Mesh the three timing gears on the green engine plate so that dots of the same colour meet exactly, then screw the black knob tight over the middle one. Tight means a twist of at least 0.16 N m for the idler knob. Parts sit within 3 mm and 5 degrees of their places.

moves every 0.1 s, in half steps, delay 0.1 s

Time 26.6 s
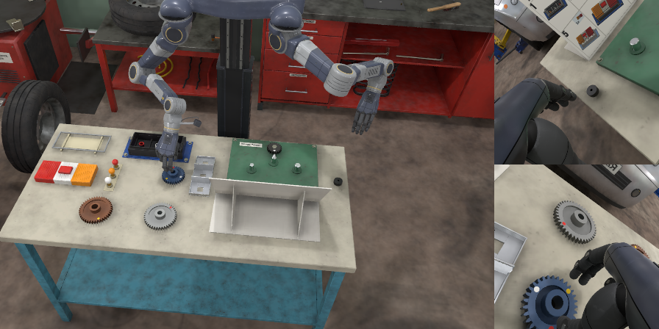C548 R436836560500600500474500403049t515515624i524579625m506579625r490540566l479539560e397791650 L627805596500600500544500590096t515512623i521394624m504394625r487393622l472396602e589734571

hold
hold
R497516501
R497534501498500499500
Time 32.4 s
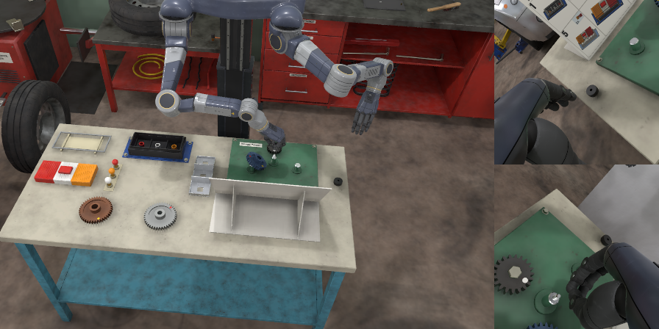C548 R540827578499600500600501504000t516549618i522556623m506554621r490543556l478542551e437775582 L626805596500600500544500590096t515512623i521394624m504394625r487393622l472396602e589734571

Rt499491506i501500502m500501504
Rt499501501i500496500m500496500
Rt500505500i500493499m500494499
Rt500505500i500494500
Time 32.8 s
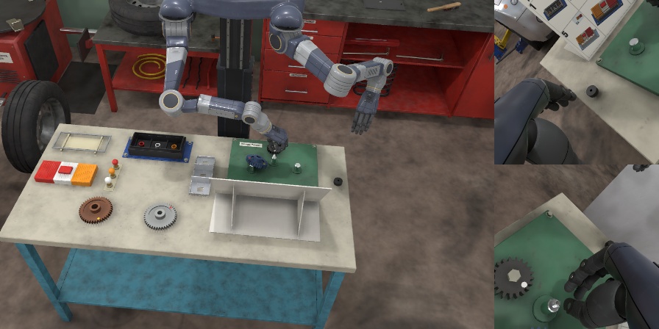C548 R542828578500600500600500508003t515538624i523557626m506555626r490541566l479539560e439775582 L626805597500600500544500590096t515512623i521394624m504394625r487393622l472396602e589734571

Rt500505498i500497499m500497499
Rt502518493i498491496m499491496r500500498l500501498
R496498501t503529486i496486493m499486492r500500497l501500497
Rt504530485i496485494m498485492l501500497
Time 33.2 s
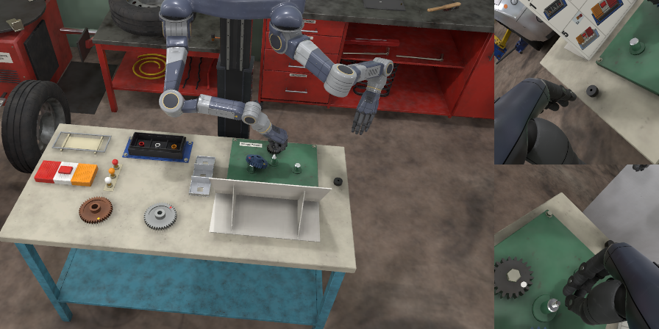C548 R542828578500600500600500508000t515543623i524551625m506551625r490541565l479539559e439775582 L626805597500600500544500590096t515512623i521394624m504394625r487393622l472396602e589734571

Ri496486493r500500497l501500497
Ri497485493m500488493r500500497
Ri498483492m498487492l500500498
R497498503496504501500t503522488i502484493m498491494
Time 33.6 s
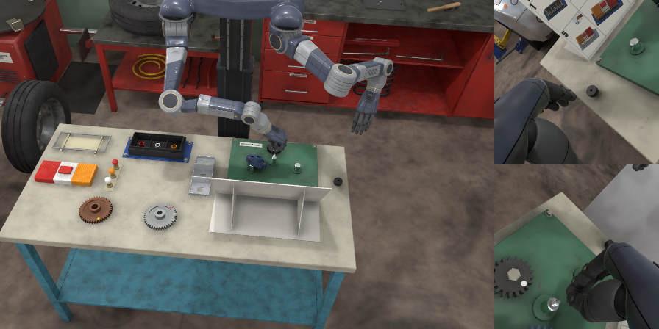C548 R541828578500600500600500508000t515547623i518554626m506548624r490541561l479539555e439775582 L626805597500600500544500590096t515512623i521394624m504394625r487393622l472396602e589734571

R492496504492510500500t501501497i503496497m500507499r500500502l500500501
R486494506487518500500t500476502i503517501m501523502r500500504
R481494507483528501500t500467503i501522501m501527502l499501504
R481494509479534502500t499471503i501521501r499500503
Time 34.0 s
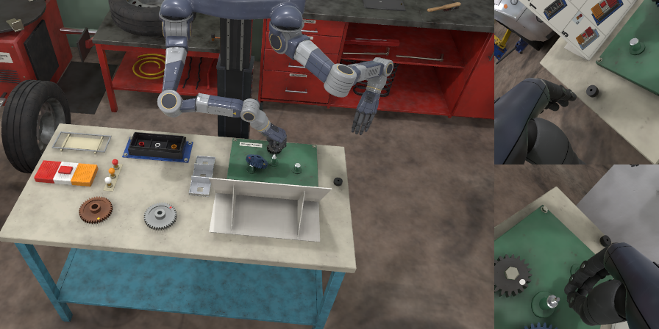C548 R540828578499600495600501500000t516544622i523556625m506555624r491540562l479539556e437776583 L626805596500600500544500590096t515512623i521394624m504394625r487393622l472396602e589734571

R481494509478534504500i500512499m500512500l500500502
R481494509479534506500r500500502
R481498509479534508500l501499501
R481500507479534508500t500499500
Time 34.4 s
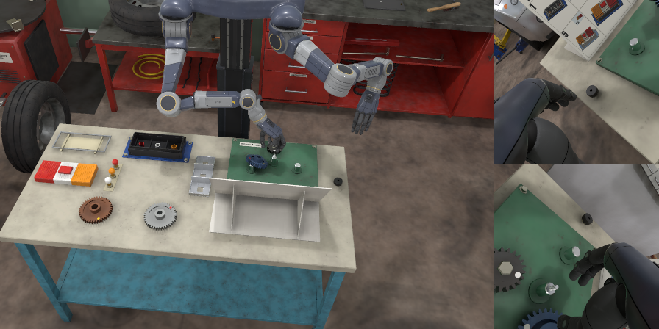C548 R536826579494598481597501475047t515516625i523578626m506578625r490540565l478540559e436781587 L626805597500600500544500590096t515512623i521394624m504394625r487393622l472396602e589734571

R481500507479534508500
R481502507480534511500
R481506507481534513500e544504505
R484506505484530512500
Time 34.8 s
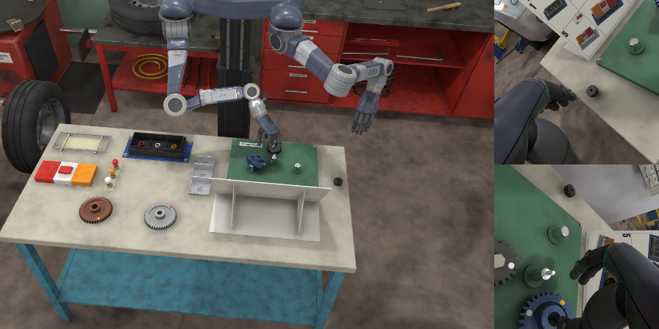C548 R531827579479592468585501448049t515515625i523578625m507579625r490540566l479539559e444786592 L626805597500600500544500590096t515512623i521394624m504394625r487393622l472396602e589734571

R488504505486522510500
R492502504491514508500
hold
R497500501
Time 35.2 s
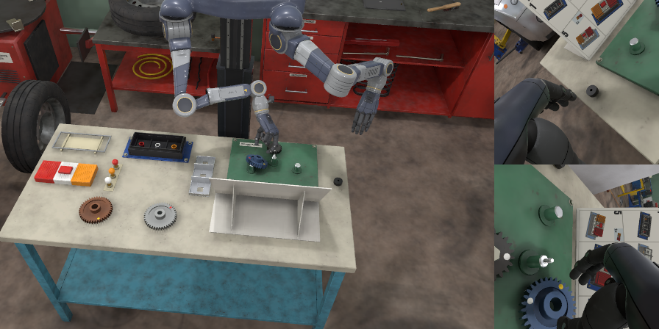C548 R529828580469588465577502436049t515515625i523578625m507579625r490540566l479539559e449786593 L626805597500600500544500590096t515512623i521394624m504394625r487393622l472396602e589734571

hold
hold
R494508498501500498500
R491520495
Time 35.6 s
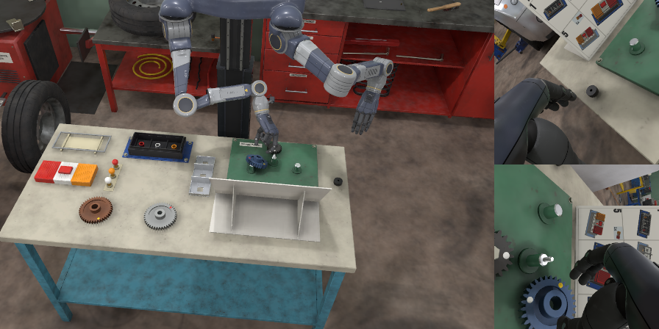C548 R528828579468588464577502436049t515515625i523578625m507579625r490540566l479539559e448786593 L626805596500600500544500590096t515512623i521394624m504394625r487393622l472396602e589734571

R486530491
R483538488
R483536486501500498500
R487530490t500505500i500496500m500495500
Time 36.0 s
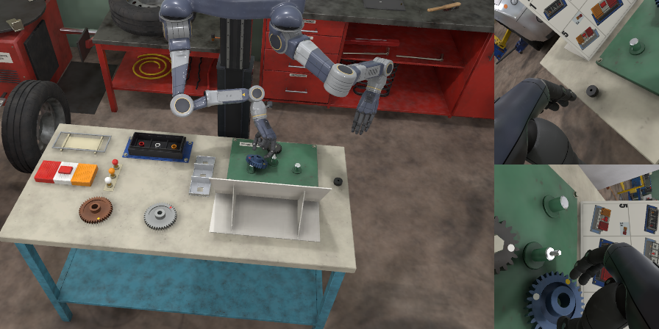C548 R526835577469588465577501436049t515515625i523578625m507579625r490540566l479539559e443788595 L626805597500600500544500590096t515512623i521394624m504394625r487393622l472396602e589734571

R492520493t500506500i500495500
R495512496i500495500m500495500e499496496
Rt500505500i500495500m500495500
Rt501505500i500495500m500495500
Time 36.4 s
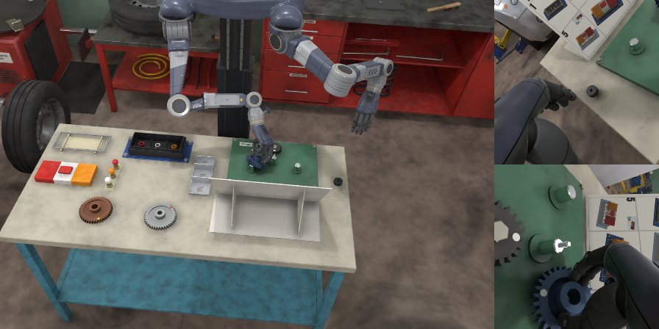C548 R524839575470589465577501436040t514519625i523574625m506574625r490540566l479539559e442788595 L626805597500600500544500590096t515512623i521394624m504394625r487393622l472396602e589734571

Rt501505500i500495500m500495500
Rt501500500i500495500m500498500
Rt501513497i500495499m500495498r500500499l500500499
Rt502526493i499490497m499490496r500500497l500500498
